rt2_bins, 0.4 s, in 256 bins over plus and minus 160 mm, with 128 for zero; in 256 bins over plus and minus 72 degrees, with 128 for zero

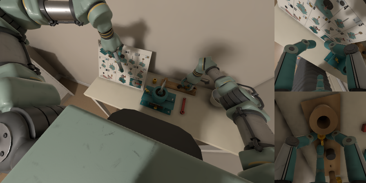R 638 -190 26, 0 0 -100, -76 65 0, 25, tips 0 -16 147, 18 11 148, -22 12 147. L 470 304 300, 32 6 -95, 90 -34 28, 78, tips 0 19 146, 17 -10 147, -90 -52 134. Base. Camera 90 27 641, 49 20 -85, 37 -93 0

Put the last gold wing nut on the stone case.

0 128 128 135 128 128 128 241 128 134 127 128 128 128 128 128 128 128 128 128 128 128 128 114 128 128 128 128 128 128 128 128 128 128 128 128
